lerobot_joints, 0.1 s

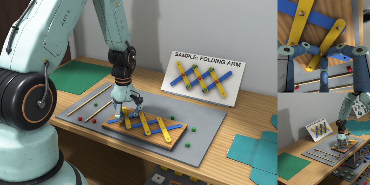R joints -2 34 120 0 20 -128, 403 14 35, 0 0 -100, -64 77 1, 20, tips 0 -20 133, 14 10 132, -15 10 132. Torso joints 292. Base. Camera -335 -472 618, 76 44 -47, 49 -87 -1
{"j1.pos": -1.8, "j2.pos": 33.7, "j3.pos": 119.8, "j4.pos": 0.0, "j5.pos": 19.9, "j6.pos": -127.9, "grip.pos": 14, "thumb_x.pos": 0.0, "thumb_y.pos": -19.9, "thumb_z.pos": 132.9, "index_x.pos": 14.3, "index_y.pos": 9.6, "index_z.pos": 131.9, "middle_x.pos": -14.7, "middle_y.pos": 9.6, "middle_z.pos": 131.8, "t1.pos": 291.9, "forward.pos": 0.0, "left.pos": 0.0, "turn_left.pos": 0.0}

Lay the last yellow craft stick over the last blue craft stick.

{"j1.pos": -1.8, "j2.pos": 33.9, "j3.pos": 119.7, "j4.pos": 0.2, "j5.pos": 19.9, "j6.pos": -128.1, "grip.pos": 13, "thumb_x.pos": 0.0, "thumb_y.pos": -19.9, "thumb_z.pos": 132.9, "index_x.pos": 14.3, "index_y.pos": 9.6, "index_z.pos": 131.9, "middle_x.pos": -14.6, "middle_y.pos": 9.7, "middle_z.pos": 131.8, "t1.pos": 291.8, "forward.pos": -0.1, "left.pos": -0.1, "turn_left.pos": 0.0}
